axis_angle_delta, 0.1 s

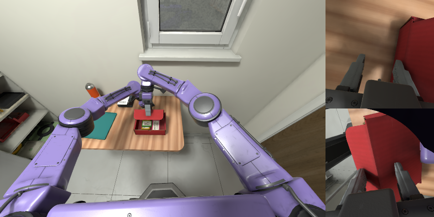R 531 61 173, -37 2 -93, 93 -4 -37, 55. L 641 53 63, -2 -46 -89, -100 3 0, 54. Base. Camera 127 -2 675, 64 -3 -77, -4 -100 0

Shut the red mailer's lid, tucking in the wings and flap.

right position: 0.4 0.0 -2.2; rotation: -0.04 -1.00 0.04 4.3; gripper: 5.4
left position: -0.2 -0.1 -0.2; rotation: 0.96 0.26 -0.06 0.1; gripper: 5.5
base: 0.0 0.0 0.0
